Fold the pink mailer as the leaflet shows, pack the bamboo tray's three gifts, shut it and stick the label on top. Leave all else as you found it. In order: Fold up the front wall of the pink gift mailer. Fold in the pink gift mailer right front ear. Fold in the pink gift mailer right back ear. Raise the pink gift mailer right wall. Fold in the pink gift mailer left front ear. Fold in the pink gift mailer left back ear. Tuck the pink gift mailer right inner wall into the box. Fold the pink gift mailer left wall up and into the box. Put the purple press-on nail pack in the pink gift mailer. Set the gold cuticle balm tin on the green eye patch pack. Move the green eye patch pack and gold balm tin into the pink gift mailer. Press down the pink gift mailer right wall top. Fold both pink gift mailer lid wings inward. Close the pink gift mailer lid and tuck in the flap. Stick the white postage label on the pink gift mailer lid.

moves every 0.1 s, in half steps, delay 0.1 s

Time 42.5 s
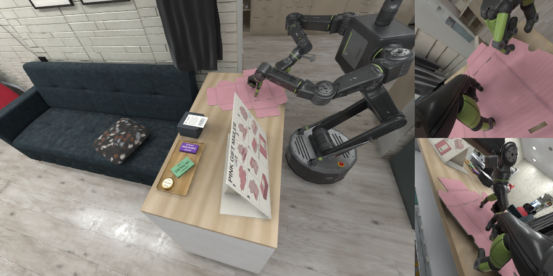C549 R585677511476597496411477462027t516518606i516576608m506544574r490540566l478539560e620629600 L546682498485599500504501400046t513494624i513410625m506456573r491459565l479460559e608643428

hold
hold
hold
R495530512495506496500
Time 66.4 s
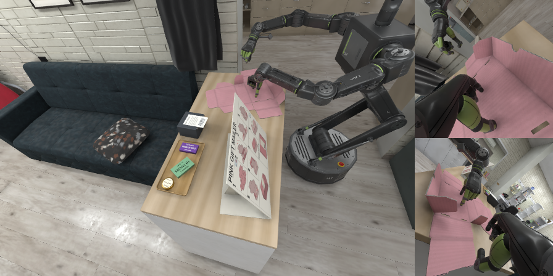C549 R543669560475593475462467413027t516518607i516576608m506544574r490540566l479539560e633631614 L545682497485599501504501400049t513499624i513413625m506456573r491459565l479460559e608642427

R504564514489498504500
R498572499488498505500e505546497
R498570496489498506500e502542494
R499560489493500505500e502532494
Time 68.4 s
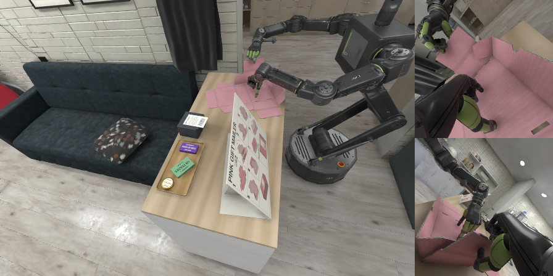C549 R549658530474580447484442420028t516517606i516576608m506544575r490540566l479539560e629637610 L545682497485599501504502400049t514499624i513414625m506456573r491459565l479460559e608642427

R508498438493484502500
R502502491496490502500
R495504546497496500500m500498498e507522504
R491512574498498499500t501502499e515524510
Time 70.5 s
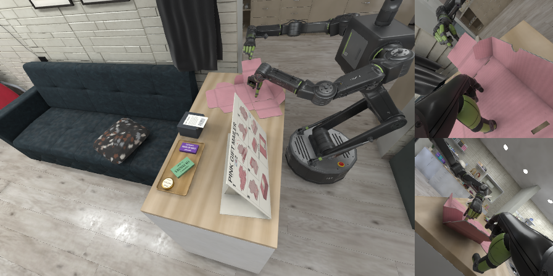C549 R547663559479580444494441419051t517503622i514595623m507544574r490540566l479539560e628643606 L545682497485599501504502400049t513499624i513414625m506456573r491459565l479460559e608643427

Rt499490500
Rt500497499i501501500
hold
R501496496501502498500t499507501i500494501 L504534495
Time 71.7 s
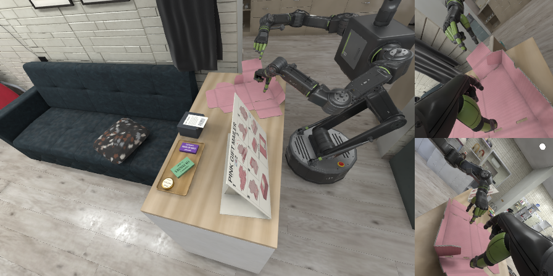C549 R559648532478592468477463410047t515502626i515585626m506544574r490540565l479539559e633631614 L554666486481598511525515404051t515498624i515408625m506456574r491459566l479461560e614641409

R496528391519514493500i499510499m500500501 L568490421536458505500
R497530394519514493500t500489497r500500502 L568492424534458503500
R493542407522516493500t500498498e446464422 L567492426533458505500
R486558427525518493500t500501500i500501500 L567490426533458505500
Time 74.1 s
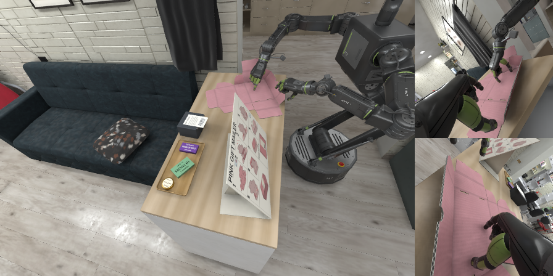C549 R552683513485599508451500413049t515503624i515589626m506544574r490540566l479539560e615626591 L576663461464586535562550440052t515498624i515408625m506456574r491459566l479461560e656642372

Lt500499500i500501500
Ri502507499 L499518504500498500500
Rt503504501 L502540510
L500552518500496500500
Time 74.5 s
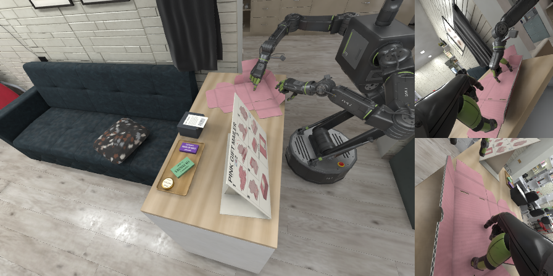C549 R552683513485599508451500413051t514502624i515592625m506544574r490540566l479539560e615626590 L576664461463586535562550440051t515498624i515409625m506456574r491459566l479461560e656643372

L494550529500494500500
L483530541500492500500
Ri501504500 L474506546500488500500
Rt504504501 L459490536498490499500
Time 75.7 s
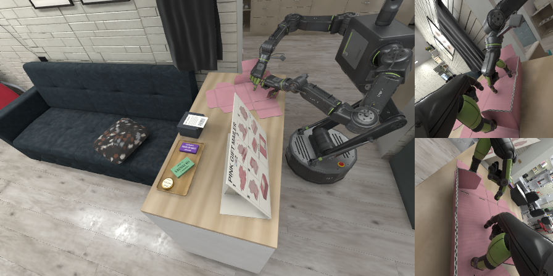C549 R552683513485599508452500412051t515502624i515592625m506544574r490540566l479539560e615626590 L558669484471588538550548428051t514498624i515409625m506456574r491459566l479461560e629650392

Rt505506501 L514500542487536497500
L520504538487536497500t501497500
L522508535487536497500t501497500
L527510534487534497500
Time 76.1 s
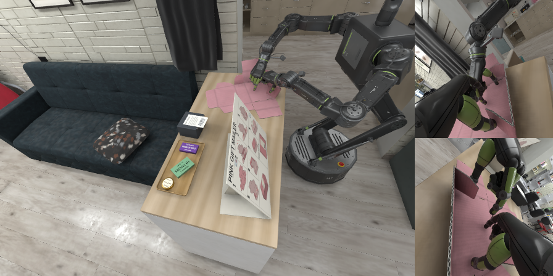C549 R552683513485599508452500412051t515502624i515592625m506544574r490540566l479539560e615626590 L562669492482591537532541415050t514497625i515409625m506456574r491459566l479461560e624649398

Ri501501500 L529512531486530498500t502498500
L530514526486524498500e482488521
L529518522489520498500
Rt504507501 L521514513493512499500t501500500
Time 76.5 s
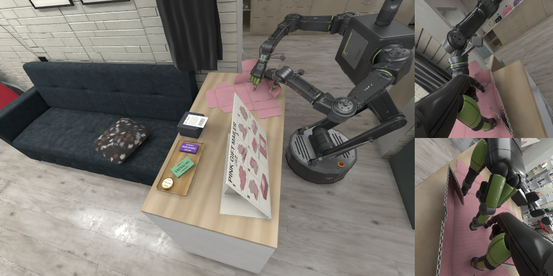C549 R552683513486599508452500412051t515502624i515592625m506544574r490540566l479539560e615626590 L570672499492595529510530405048t515495624i515409625m506456574r491459566l479461560e618647405

Ri500500501
L488496492503490500500t502500500
L467484480511478499500
Ri500502500 L461478469516470500500
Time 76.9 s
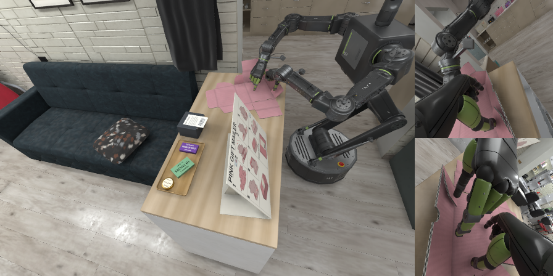C549 R552683513485599508452500412050t515502624i515591626m506544574r490540566l479539560e615626590 L571673499492596528510528405048t515496624i515409625m506456574r491459566l479461560e618647405

Rt501507501i500497500r500500499l500500499 L465482464514468502500t501501500
Rt501512500i501491500m500500497r500500497l500500497 L473486466511468502500
Rt501518500i501485500l501500497 L478490465511466502500t500501500
Rt501517500i501487500m500500497r500500497 L482494463513468503500t499501500
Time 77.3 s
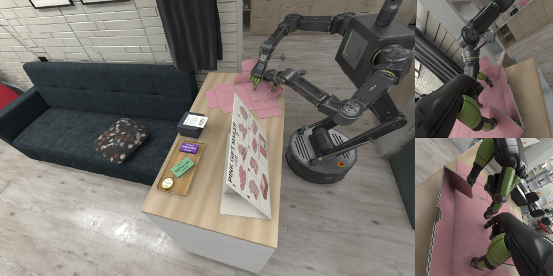C549 R552683513486599508452500412051t514502624i514591626m506544573r490540565l478539559e615626590 L564668492484592535531538413049t516496624i515409625m506456574r491459566l479461560e623647398

R502536507503500497500t501514501i501489501m500500497r500500497l501501497 L486496461513468503500
Rt502510501i501493501m500500497r500500497 L493494457510468504500
Rt502507501i501496501m500500497r500500497 L502490449510468504500
Rt502504500i501498500m500500497r500501498l500501498 L527494460510472504500
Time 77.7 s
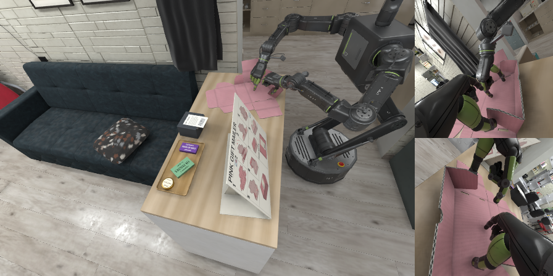C549 R552683512485599508452500412048t513504624i514589626m506544568r490540561l479540555e615626590 L561666481471588538551548429050t515497624i515409625m506456574r491459566l479461560e634647387

Rt502503500i501499500m500500499l500500499 L555502479507478504500
Rt502502500i501500500m500500501r500501501l500500501 L570508502505482504500
Rm500500503l500499502 L570512521503486503500
Rt502501501m500500503r500500503l500499503 L548512542503492500500e501534514
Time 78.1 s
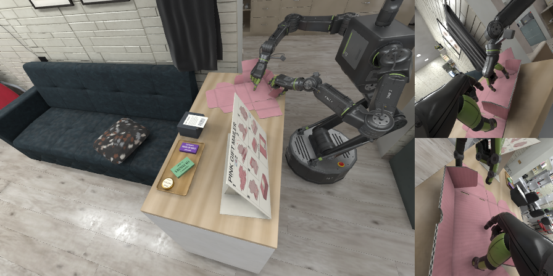C549 R552683512485599508452500412048t513503624i514589625m506544568r490541560l479540554e615626590 L574667478462585537560553440050t515497624i515409625m506456574r491459566l479461560e644653382

Rm500500503 L519510561501496498500
Rr500500502l500500502 L486502556500498500500
Ri502500500m500500502r500500502 L460494537
L450486518
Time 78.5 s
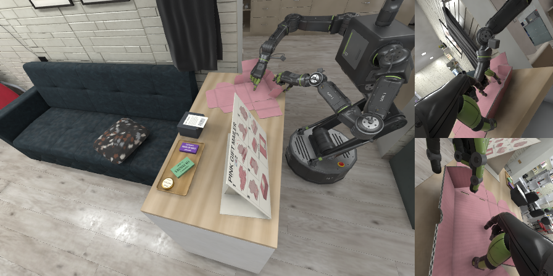C549 R552683512485599508452500412048t513504624i514589625m506544571r491541563l478540557e614626590 L576668489461585537562553442050t515497624i515409625m506456574r491459566l479461560e637658390

Rl501500501 L452482503
Rt502500500m500500501 L485486490
Rr499500501 L529492475
L538496477
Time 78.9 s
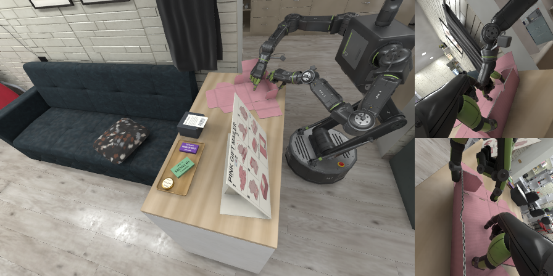C549 R552683512486599508452500413048t513503624i514589625m506544572r491541564l479540558e614626590 L570665489461585536562553442051t515498624i515409625m506456574r491459566l479461560e634656390

Ri501501501m500500501
hold
hold
L466510476485502493500t500499500i500502499
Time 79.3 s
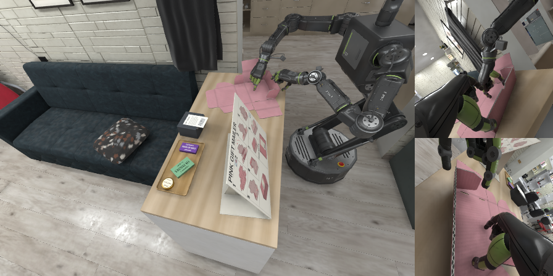C549 R552683512485599508452500412048t513503624i514589625m506544573r490541565l479540558e615626590 L575665486461585537562553442050t515498624i515409625m506456574r491459566l479461560e638656387

L435518449472504486500t501494495i500510487
L418518439469504487500t501488487i501512483
L412520443471504488500t500489483i501510485
L404518449477504490500t500494488i501502493
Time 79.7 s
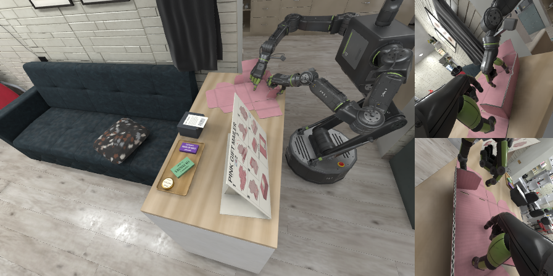C549 R552683512485599508452500412048t513504624i514589626m506544573r490541565l479540558e615626590 L564668476468592523564539434037t516490619i515420614m506456574r491459566l479461560e634647386

L402516455482504493500t500497493i500502498
L399516458484502494500t500497499i500503499l500500499
L399518460485502495500t500499499i500501500
L413524467490500496500
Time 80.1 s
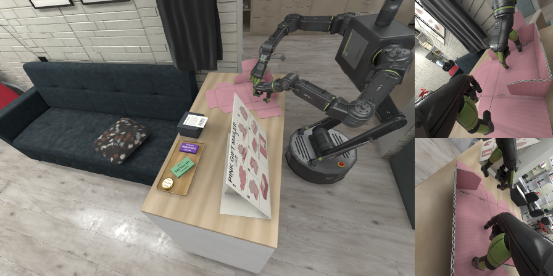C549 R552683512485599508452500412048t513503624i514589626m506544573r490541565l479540558e615626590 L541672463476597509564523427027t516482607i516425607m506456574r491459566l479461560e623643396

L432530475491500498500
L462542489
L486550501e498512509
L496546505l500500501e503514503
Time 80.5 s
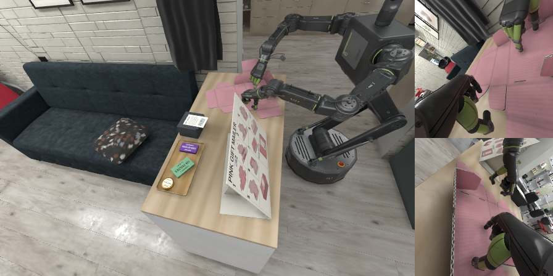C549 R552683512485599508452500412048t513503624i514589626m506544573r490541565l479540558e615626590 L529678459478597505564518426028t516483606i516424607m506456574r491459566l479461559e619644402

L499532507
L498518511
L497506516
L497502519
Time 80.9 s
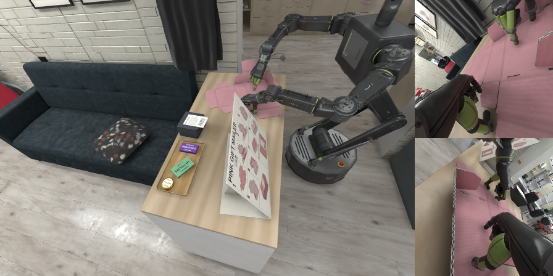C549 R552683512485599508452500412048t513503624i514589626m506544573r490541565l479540558e615626590 L529685460477597504564519426028t516483606i516424607m506456574r491459566l479461560e619647404

L497502519
Lt501499500
hold
Lt503498499
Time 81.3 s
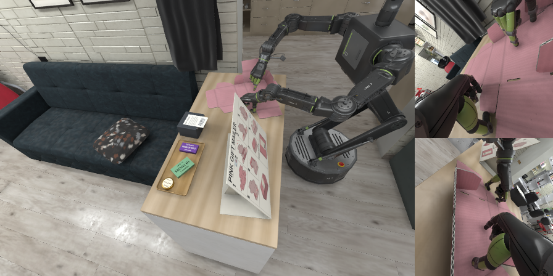C549 R552683512485599508452499412048t513503624i514589626m506544573r490541565l479540558e615626590 L529685462477597504565518426029t514484607i516424607m506456574r491459566l479461560e618646405

Lt503497499
Lt504497499
L498504511
Lt504497499
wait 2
L498496514503500500500t505497498
L498490514506500502500
L498480517508502507500t505496498
L500472518509502508500
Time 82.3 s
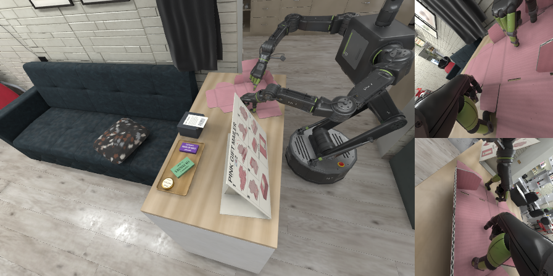C549 R552683512485599508452499412048t513502624i514588626m506544573r490541565l479540558e615626591 L528685461476597505564520426028t515483607i516424607m506456574r491459566l479461560e619647404

L500464524512502508500
L501462530513502509500t505498498
L501464535514502512500
L501468535512502510500t506499499
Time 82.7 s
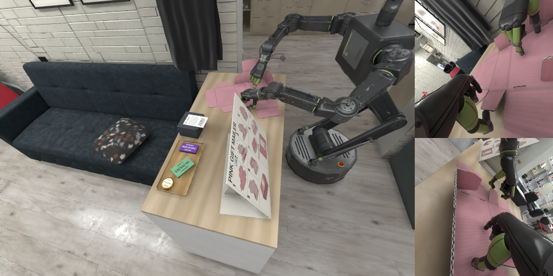C549 R552683512485599508451499413049t513502624i513588626m506544573r490541565l479540558e615626591 L528677464470595513561529427026t515481606i516424607m506456574r491459566l479461560e620646402

L501476514
L500484487501500498500t504502500
L500508460492498493500t497502501
L503542457488496490500t496503501
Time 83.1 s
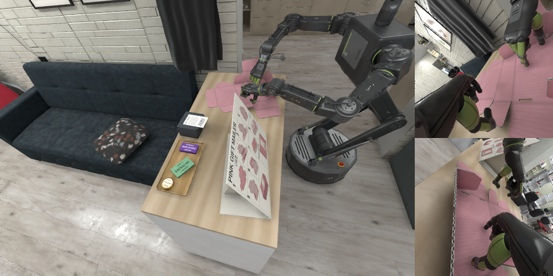C549 R552683513485599508451500413048t513503624i514589626m506544573r490541565l479540558e615626590 L528671465467593517559534427025t521480605i516424607m506456574r491459566l479461560e621646401

L500560476489498491500t496502501e503506500
L497558497492498493500
L495530524
L495502546
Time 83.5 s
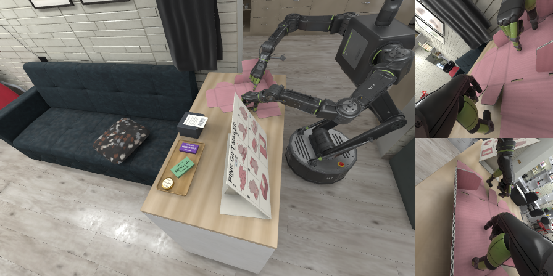C549 R552683513485599508451500413048t513503624i514588626m506544573r490541565l479540558e615626590 L529682460472596510563526426028t516482606i516424607m506456574r491459566l479461560e621647401

L494474550
L492458546
L492456549
L494466556
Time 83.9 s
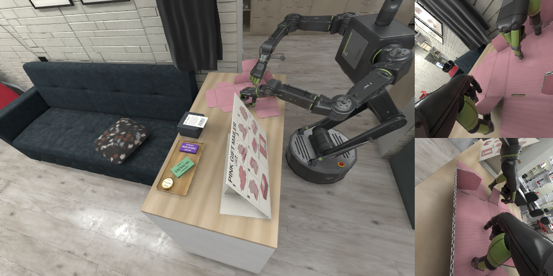C549 R552683513485599508451500413048t513503624i514588626m506544573r490541565l479540558e615626590 L528677471473596510563526427028t516483607i516424607m506456574r491459566l479461560e616645408

L492484562
L490500563
L492518562e483500541
L494530556
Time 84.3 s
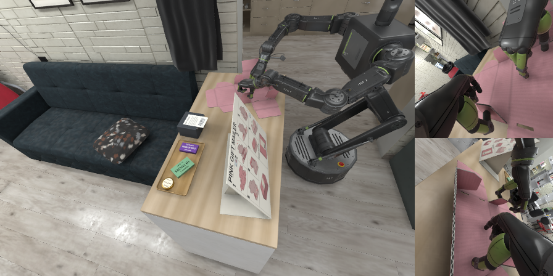C549 R552683513485599508451500413048t513503624i514588626m506544573r490541565l479540558e615626590 L526674482473596510563525426028t516483607i516424607m506456574r491459566l479461560e612644415

L494538540
L495540527
L497528513
L499506502
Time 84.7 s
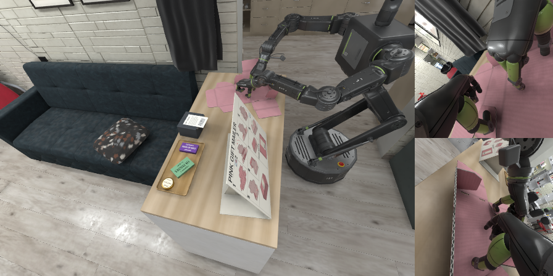C549 R552683513485599508451500413048t513503624i514588626m506544573r490541565l479540558e615626590 L525682492473596510563525426028t516483607i516424607m506456574r491459566l479461560e610646422

L500482484
L502462470
L503458457t501499499
L505468449
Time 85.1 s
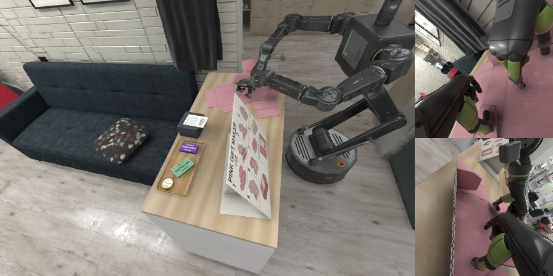C549 R552683513485599508451500413048t513503624i514588626m506544573r490541565l479540558e615626590 L525678489473596510563525426028t516483607i516424607m506456574r491459566l479461560e611645419

L506480444t500501500
L505492446t500501500
L502498467
hold
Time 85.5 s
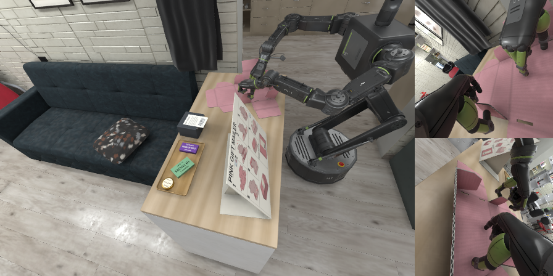C549 R552683513485599508451500413048t513503624i514588626m506544573r490541565l479540558e615626590 L527674477472596510563526427027t516482606i516424607m506456574r491459566l479461560e614644411

hold
L499502502
hold
hold
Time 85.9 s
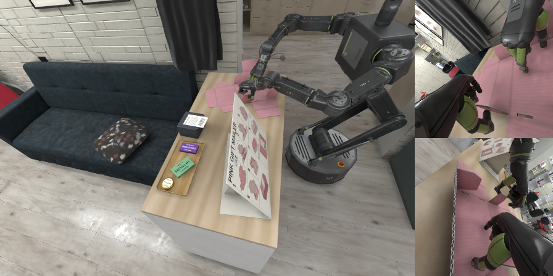C549 R552683513485599508451500413048t513503624i514588626m506544573r490541565l479540558e615626590 L527673476473596510563526426027t517482606i516424607m506456574r491459566l479461560e614644410

L498500499
L500502497
hold
hold
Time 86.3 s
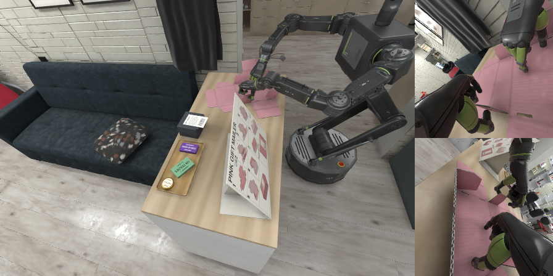C549 R552683513485599508451500413048t513503624i514588626m506544573r490541565l479540558e615626590 L527674475473596510563525427027t517482606i516424607m506456574r491459566l479461560e615644410

hold
L497502500493512499500t500495500i500505500
L494506498487526500500
L491508498486530498500
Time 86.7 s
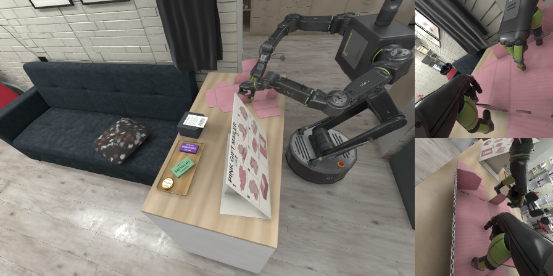C549 R552683513485599508451500413048t513503624i514588626m506544573r490541565l479540558e615626590 L527674475473596508558523422024t516480606i516426607m506456574r491459566l479461560e614643410

L494508498486530498500i500505500
L494506498487530500500
L493506496487530500500t500502500i501505500
L493508496484530500500t500504500i501505500
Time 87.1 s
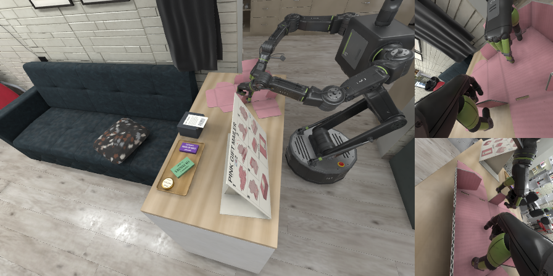C549 R552683513485599508451500413048t513503624i514588626m506544573r490541565l479540558e615626590 L526676474476597504539514409018t517477606i517432607m506456574r491459566l479461560e611642417

L494508498484528500500i501505500
L494508498486528498500i500505500
L493506496487528500500i500505500
L496502499492518501500i500505500
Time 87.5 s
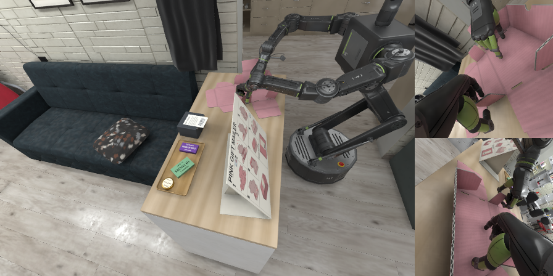C549 R552683513485599508451500413048t513503624i514588626m506544573r490541565l479540558e615626590 L525678473477597499518503402019t516481606i518438608m506456574r491459566l479461560e607638426

Li501505500
Li501505500
L498500499i501505500
Li500505500
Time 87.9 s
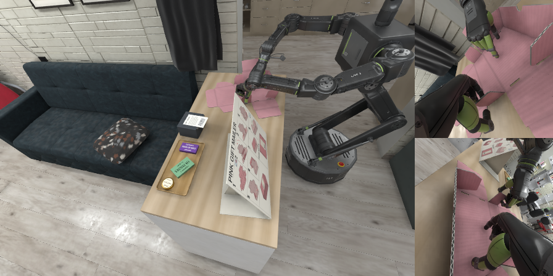C549 R552683513485599508452500413048t513503624i514588626m506544573r490541565l479540558e615626590 L525678473476597497512500401016t516481606i519445608m506456574r491459566l479461560e606636430

Li500502500
Lt500495499i500503498m500500499r499500499l500499499
Lt500496500i500502500m500500501r499500500
Lt500495500m500500501
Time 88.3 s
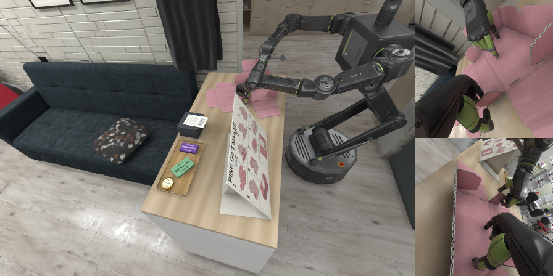C549 R552683513485599508452500413048t513503624i514588626m506544573r490541565l479540558e615626590 L525678473476597497513500401012t516478606i519448607m506456573r490459566l478461559e606636430

Lt501496501m500500501
Lt501495500i500501500
Lt501495500l501501501
Lt500495500
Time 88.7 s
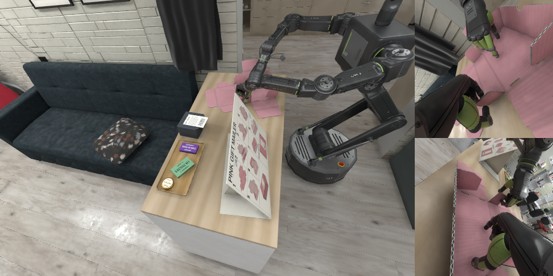C549 R552683513485599508452500413048t513503624i514588626m506544573r490541565l479540558e615626590 L525678473476597497513500401005t517473607i519448608m506457574r490459566l478460559e606636430

Lt500495500
Lt500495500
L507492501500500503500t500495500
L520482504499502507500t500495500e513502451
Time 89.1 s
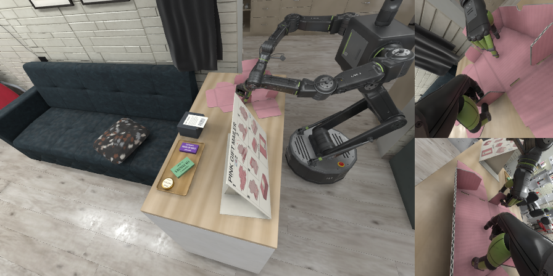C549 R552683513485599508452500413048t513503624i514588626m506544573r490541565l479540558e615626590 L525678473476597497513500401000t517466607i519449608m506457574r490459566l479461560e606637430

L530478505498504511500t500498499i500501499
L534480506498504511500t501493495i502507495m500500498r500500498l500499498
L537486506498502511500t502488492i503513491m500500497r500500497l500500497
L539492504499500510500t502485490i502515489m500500497l501500497
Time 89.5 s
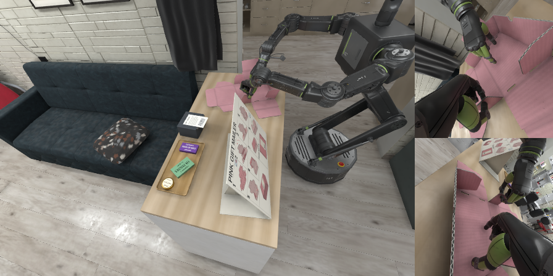C549 R552683513485599508452500413048t513503624i514588626m506544573r490541565l479540558e615626590 L531673474468595496511500401000t518464606i522449608m506457573r490459565l479461559e610637418

L541498504499500510500t502485491m500500497r500500497l501500497
L543500505501500511500t503484491i503516488m500500497r500500497
L544508504501502508500m500500497l501500498
L541516504499502504500m500500497r500500497l500500498
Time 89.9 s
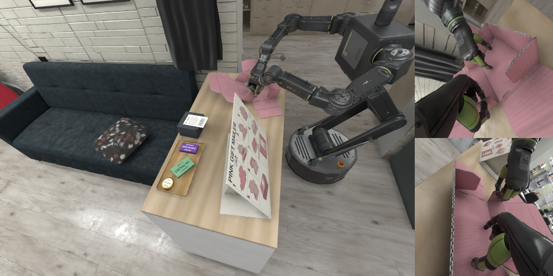C549 R552683512485599507452499412049t513502624i515588626m506544573r490541565l479540558e615626591 L539673475459591496511501401000t517463606i519449608m506456569r490460561l479461555e615640408

L534522506497502500500m500500497l500500498
L530526508497504497500
L523528507495506496500m500500497r500499497l500499498
L519530509495508493500
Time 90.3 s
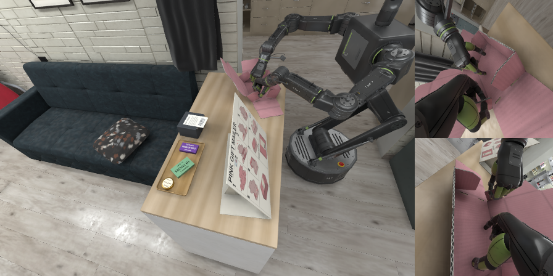C549 R552683512485599507452499412049t512502624i515588626m506544573r490541565l479540558e615627591 L546675476457590496509500400000t516464606i519450608m507456565r490460559l479461553e618642403

L513528509497506492500m500499498
hold
Lr500499499l500499499
hold
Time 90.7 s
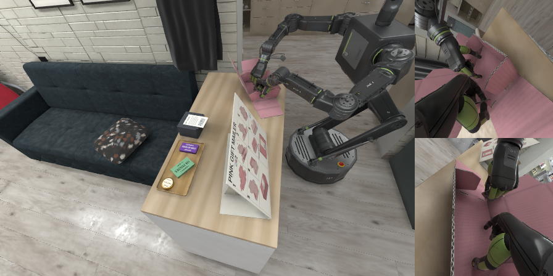C549 R552683512485599507452499412049t512502624i515588626m506544573r490541565l479540558e615627591 L548677477458591496506498400000t515465607i519451608m507454562r490459557l478459552e618643403

L497502500500500500500
Li503514489r500498499l500499500
L497502503
hold
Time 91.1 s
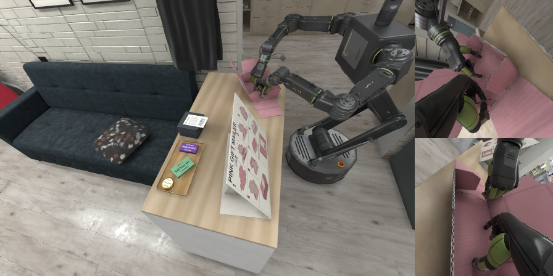C549 R552683512485599507452499412049t512502624i515588626m506544573r490541565l479540558e615627591 L548677477458590495506498400000t516465607i520451608m507455563r490457556l478458551e618643403

hold
L499500502500500500500
hold
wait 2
L500504503t503489494i502509493
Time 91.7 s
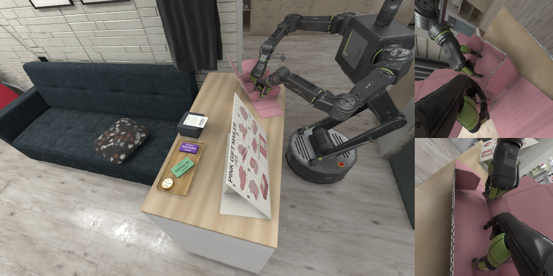C549 R552683512485599507452499412049t512502624i515588626m506544573r490541565l479540558e615627591 L548677477457590496506498400000t516465607i520451608m507455563r490457556l478458551e618643403

L500512503498502496500t500498499i500502499
L500516506498502493500t500502500i500499501
Lt500504501i500496501
Lt501507500i499488500m500500502r500501501l500501501
